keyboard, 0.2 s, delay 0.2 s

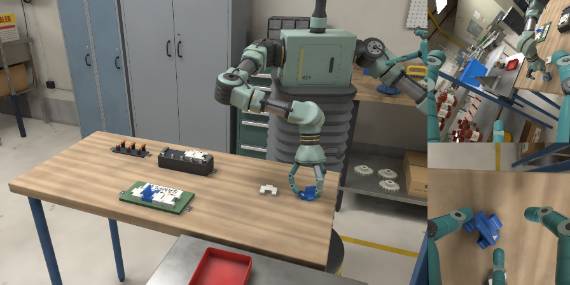R 309 632 966, 5 95 -31, -77 -16 -61, 77, tips 0 -47 146, 40 23 146, -40 23 146. L 632 251 1143, -87 12 -47, -40 37 84, 142, tips 0 82 147, 71 -41 147, -71 -41 147. Base. Camera 1571, 0 43 90, 100 1 0

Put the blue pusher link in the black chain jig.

R> f7 s1 x8 thumb 0 -1 0 index 2 1 0 middle -1 1 0
